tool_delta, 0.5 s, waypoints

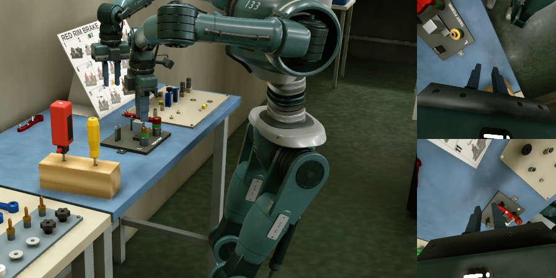R -275 587 1818, 0 100 -1, 90 0 44, 24. L -156 594 1558, 0 100 0, 44 0 -90, 25. Base. Camera 734, 2 39 92, 100 -4 0

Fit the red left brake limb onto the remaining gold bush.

R500500500 L500500500500500500500 B486462648
